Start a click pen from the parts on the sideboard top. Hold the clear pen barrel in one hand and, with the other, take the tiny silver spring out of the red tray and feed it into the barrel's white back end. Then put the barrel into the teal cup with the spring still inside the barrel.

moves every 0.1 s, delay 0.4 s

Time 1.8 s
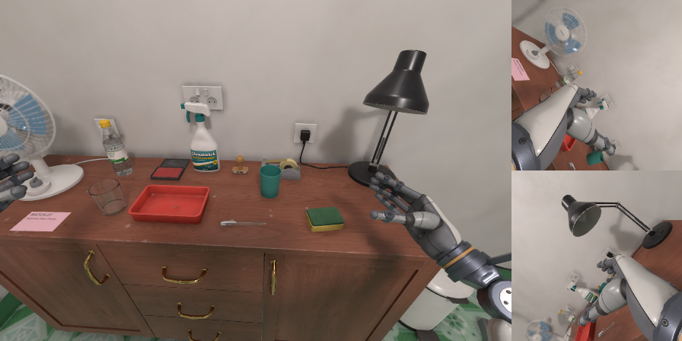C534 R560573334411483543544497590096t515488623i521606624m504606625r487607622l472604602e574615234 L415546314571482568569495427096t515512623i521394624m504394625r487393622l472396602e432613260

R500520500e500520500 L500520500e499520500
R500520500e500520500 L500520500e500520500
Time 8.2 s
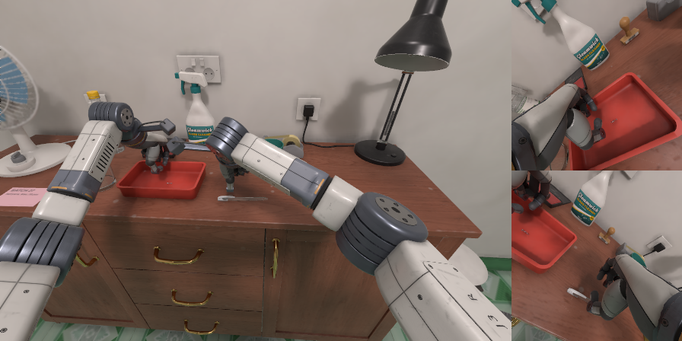C534 R485590366500600508503492600013t517527607i518567608m506544575r490540566l478539560e539558298 L434590383500600500494500400007t517469606i518437608m506457574r490460566l479461560e427567298

R500513500499500500500 L501512500
R500510500 L500510500
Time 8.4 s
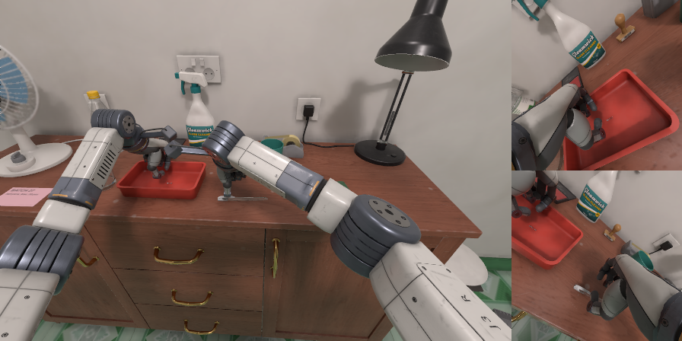C534 R482595364500600502501498600013t517527607i518567608m506544575r490540566l478539560e536559298 L434595382500600500492500400007t517469606i518437608m506457574r490460566l479461560e425572296

R500508500 L500509500
R500506500 L500507500
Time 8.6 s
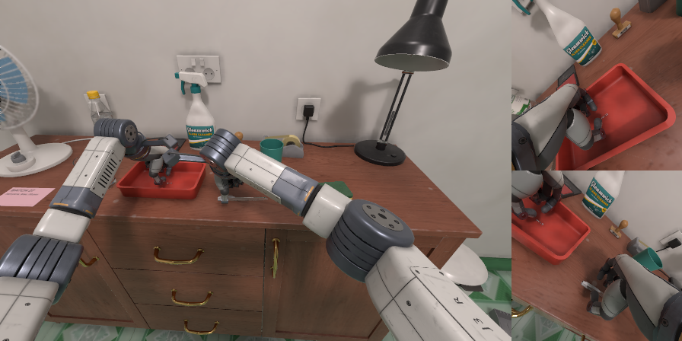C534 R481599363500600500501500600013t517527607i518567608m506544575r490540566l478539560e536561297 L435599382500600500491500400007t517469606i518437608m506457574r490460566l479461560e425574295

R500506500 L500508499
R500506500
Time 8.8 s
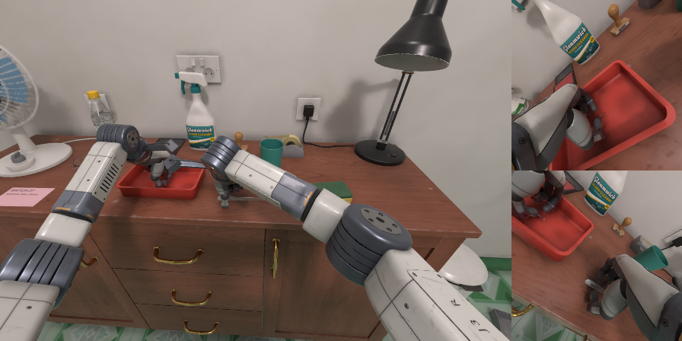C534 R481602363500600500501500600013t517527607i518567608m506544575r490540566l478539560e536562297 L435601382500600500491500400007t517469606i518437608m506457574r490460566l479461560e425575295

L500507499
Ri499500501 L500506500t501501501
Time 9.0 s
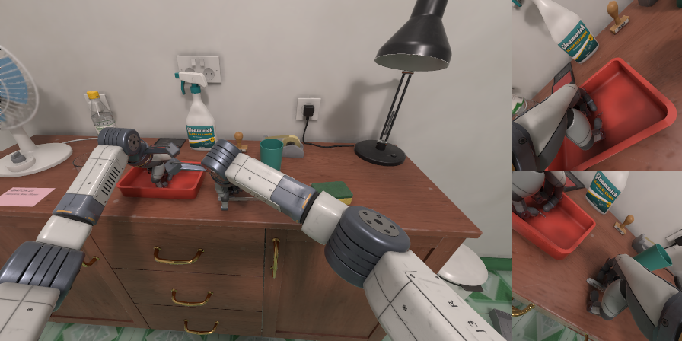C534 R481603363500600500501500600013t517527607i518567608m506544575r490540566l478539560e536563297 L435602382500600501491501400007t517469606i518437607m506457574r490460566l479461560e425575294

Li500500502
hold
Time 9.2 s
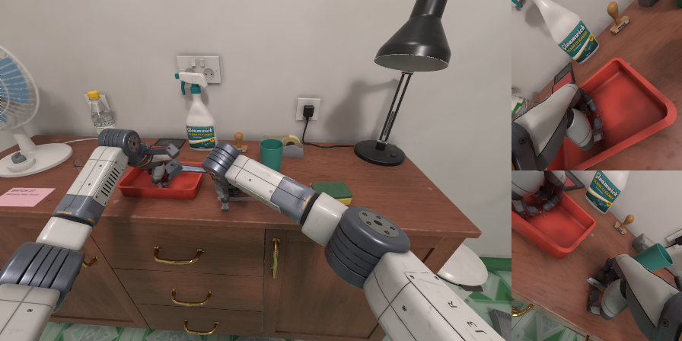C534 R481604364500600500501500600013t517527606i518567607m506544575r490540566l478539560e536563298 L435602382500600501491501400007t517469606i518437607m506457574r490460566l479461560e425576295

hold
Rt501502500i500498501 Lt500498501i500501502
R501504500t500505500i500496501 L500506499t500495500i500504501
R501503500 L500505499i500505500
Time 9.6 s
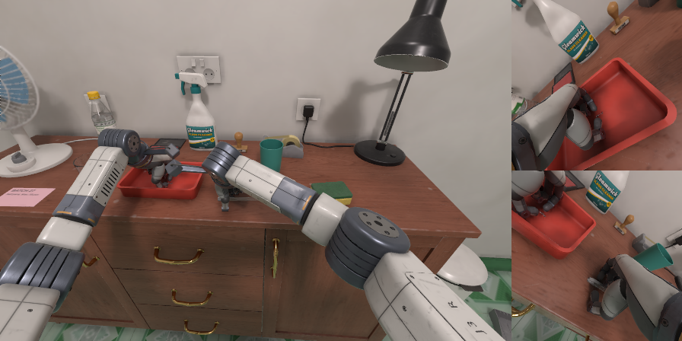C534 R481604364500600500501500600013t517527606i517566607m506544575r490540566l478539560e536563297 L435602382500600501491501400007t518469606i518438607m506457574r490460566l479461560e425575295

R500502500i500496500 L500504499i500505500
R500502500i500495500 Li500504500
Rt500501500 L500503499t500499500i500504501
Rt500497500i500496501 Lt500503500i500504501
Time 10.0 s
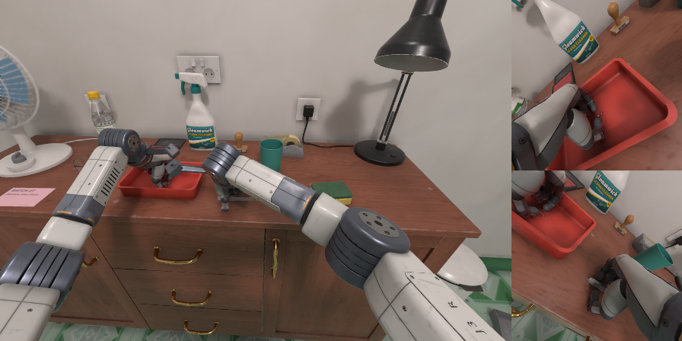C534 R481604364500600500501500600011t517529606i518565607m506544574r490540566l478539560e536563297 L435602382500600501491501400005t518467606i518439608m506457574r490460566l479461560e425575295

Ri500496500 Li500504500
R500501499i500496500 L500503499t500501500i500501500
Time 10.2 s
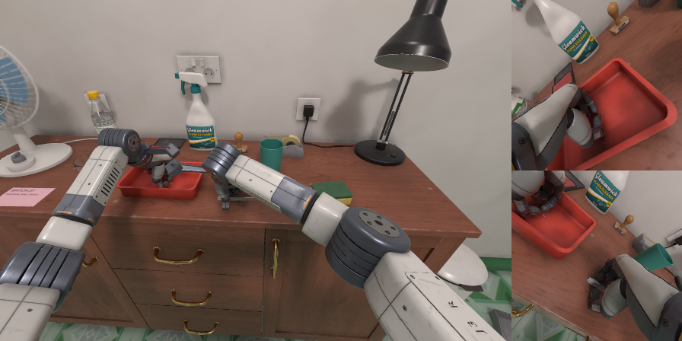C534 R481604363500600500501500600006t517532606i518563607m506544574r490540566l478539560e536563297 L435602382500600501491501400000t518464606i518443607m506457574r490460566l479461560e425575294

Ri500495500 Lt500496499i500501499m500500499r500499498l500500498
Ri500496500 Lt500495499i500502499m500500497r500500497l501500497
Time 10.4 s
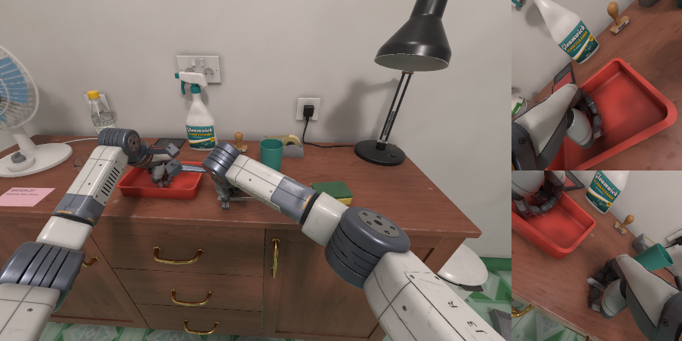C534 R481604364500600500501500600005t517532606i518560607m506544574r490540566l478539560e536563297 L435602382500600501491501400000t518464606i519445607m506457574r490460566l479461560e425575295

Ri500496500 Lt500496498r500500497
Ri500496500 Lt500497499m500500497r500500497l501499497
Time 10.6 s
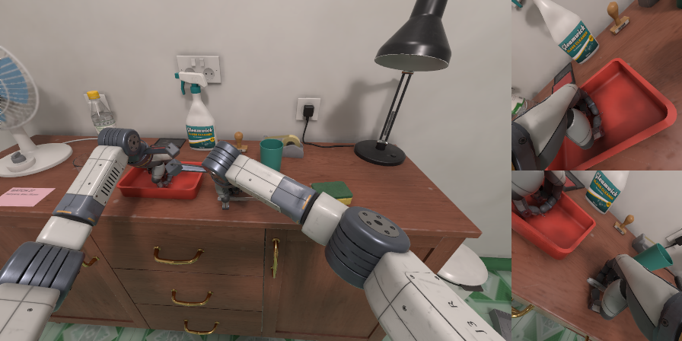C534 R481604364500600500501500600006t517530606i518558608m506544574r490540566l478539560e536563297 L435602382500600501491501400000t518466606i519447607m506457574r490460566l479461560e425575294

Rt500502499i500499499m500500499r500500499l501500499 Li500502500m500500497r500500497
Rt501505499i501497499m500500497r500500497l501500497 Lm500500497r500500497l500500498
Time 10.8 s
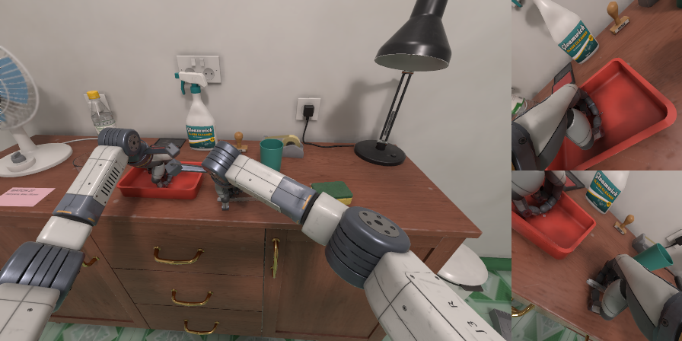C534 R481604363500600500501500600006t517529606i519556608m506544574r490540566l478539560e536563297 L435602382500600501491501400000t518464606i519447607m506457573r490460565l478461559e425575294

Lm500500497r500500497l500500498
Ri500497499m500500497r500500497l501500497 Li500502499m500500497l500500498
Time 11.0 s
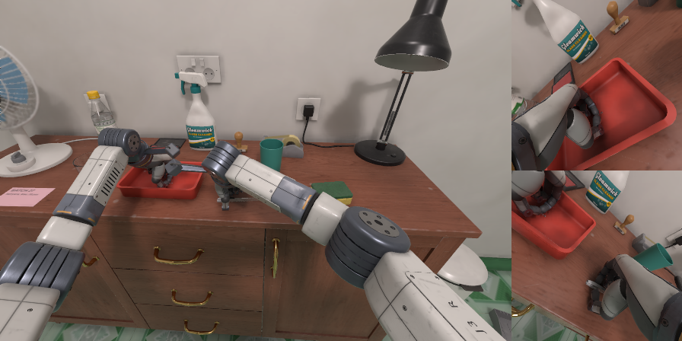C534 R481604363500600500501500600005t517529606i519554608m506544574r490540566l478539560e536563297 L435602382500600501491501400000t518462605i519448606m506457571r490460563l479461557e425575294

Rt500503499m500500497r500500497l500500497 Lt500498500m500500497r500499498l500499498
R500502501m500500497r500500497 Lm500499498
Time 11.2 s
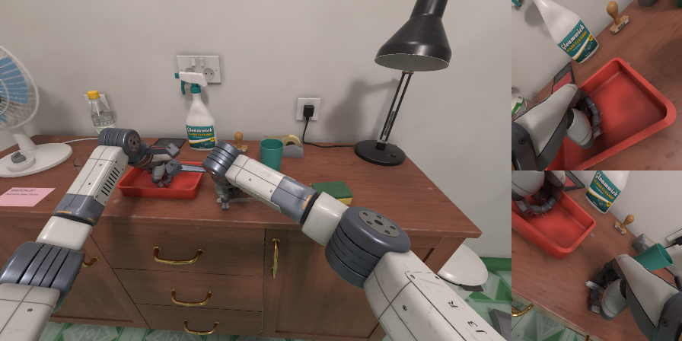C534 R481604363500600500501500600004t517530606i519553607m506544574r490540566l479539560e536563297 L435602382500600501491501400000t518461604i519448606m506457570r490460562l479460556e425575294

Rt500502499m500500497r500500497l500500498 Lm500499498r500499499l500499499
R500501501 Lr500499499
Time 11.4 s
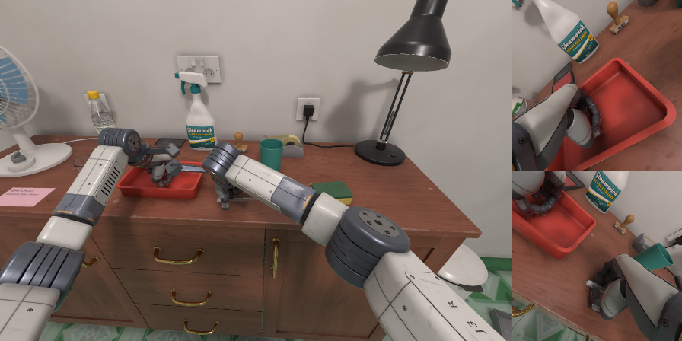C534 R481604363500600500501500600001t518533606i520553607m506544572r490540564l479539557e536563297 L435602382500600501491501400000t517461605i519448607m506457567r490460560l479460554e425575295

Rm500500497r500501498l500501498 Li501503499
hold
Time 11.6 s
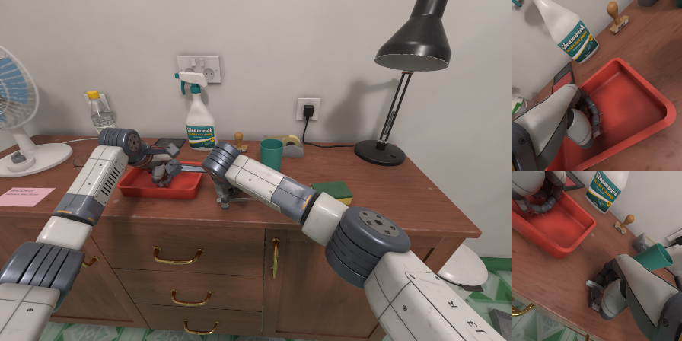C534 R481604363500600500501500600000t518534606i519553607m506544570r490540562l479539555e536563297 L435602382500600500491501400000t517461605i519448607m507456566r490459558l479460553e425575295

hold
R500498500i501496498m500501499r500501499l500501499 L500498500
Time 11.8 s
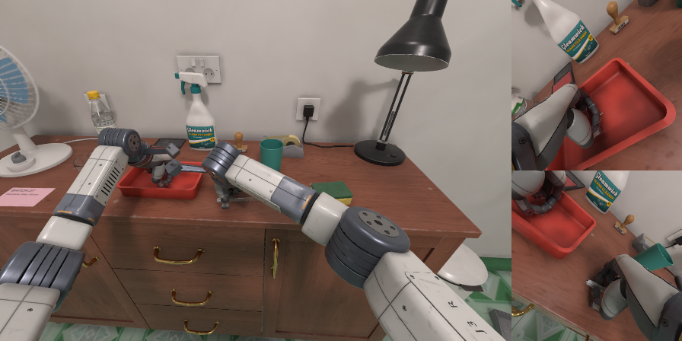C534 R481604363500600500501500600000t518534606i519554607m506544568r490540561l479539554e536563297 L435602382500600500491500400000t517460605i519448607m507456565r490459558l478459552e425575295

R500493500500500501500 L500494500
R501486501500501504500e508490502 L500490500503502501500
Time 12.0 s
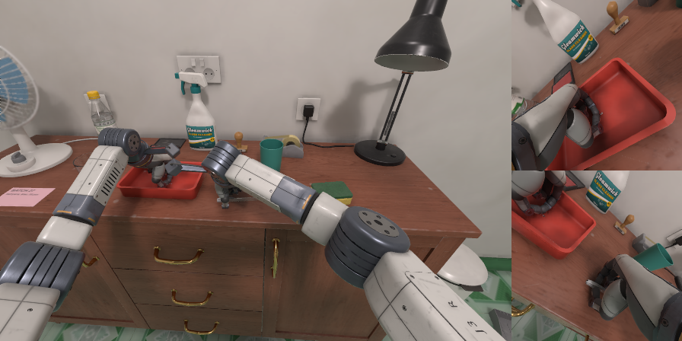C534 R481604363500600500501500600000t518534606i519554607m506544566r490540559l479540553e536563297 L435602382500600500491500400000t517460605i520449607m507456564r490458557l478459552e425575295

R502479501499501509500t500502499i501496498r499501499e514485504 L500487499508505502500t501497500i500503499r499499500
R502469501497502517500e523480504 L500481498515508503500
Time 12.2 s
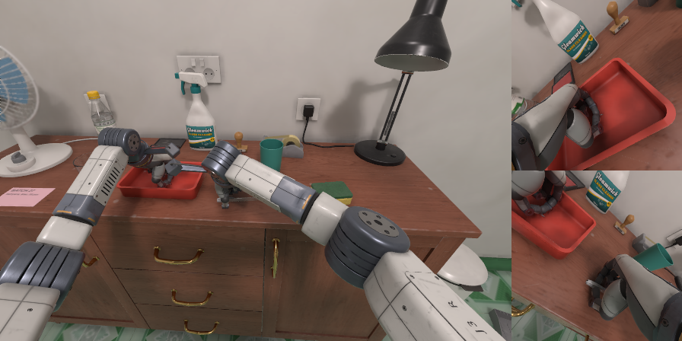C534 R481603363500600500501500600000t518534606i519554608m506544565r490541559l478540553e536563297 L435602382500600500491500400000t517460605i520449607m507456564r490458557l478459552e425575295

R502462501495502525500i500495498e530482503 L501474497521512504500
R501464500494502528500e530494500 L505471494523513505500
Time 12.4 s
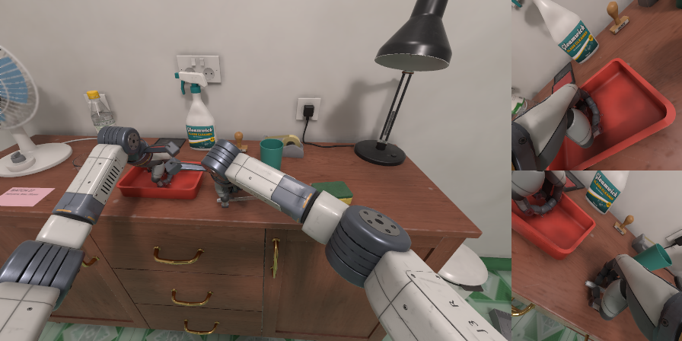C534 R481602363500600500501500600000t518535606i519552607m506545565r490541558l478541552e536562297 L435601381500600500491500400000t517460605i520449607m507456564r490458557l478459552e425574295

R500471501494503528500e526506498 L510471493524514506500t501496498i500504497
R500476501495503528500e521513499 L515472491524514505500
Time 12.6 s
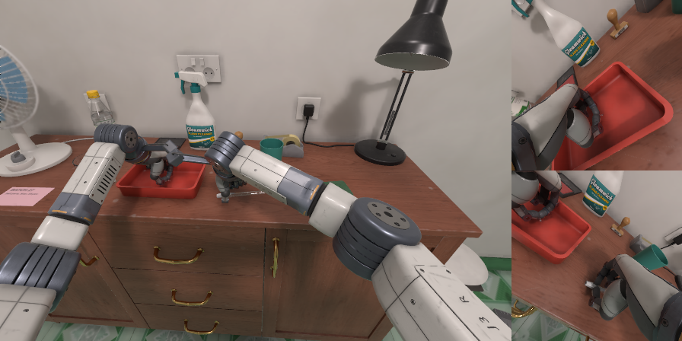C534 R481596363490600498502502600000t518535605i520552607m506545565r490542558l478541552e542556298 L435596382498600509486508401000t517460606i520449607m507456564r490458557l478459552e421577292

R500477501495503528500 L518472490523513505500
R500477500495503528500 L519472489523513505500
